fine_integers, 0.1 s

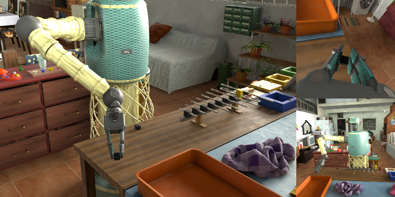R 954 -209 67, 74 -10 -66, -17 -98 -4, 22. Base. Camera 2006 -384 706, -89 25 -37, 27 96 0
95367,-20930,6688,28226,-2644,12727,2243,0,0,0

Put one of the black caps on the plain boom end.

94063,-18711,7794,28945,-3965,11418,990,-3,0,0
